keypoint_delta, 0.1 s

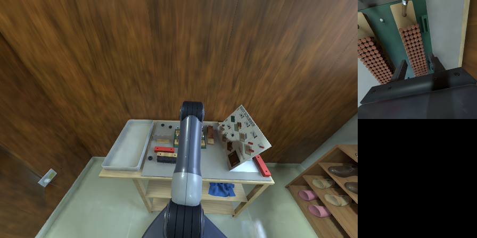R 96 686 741, 3 98 22, 0 -22 98, 59. Base. Camera 1566, 0 61 79, 100 0 0

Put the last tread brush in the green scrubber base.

R518472479525503511486486528 B500500500
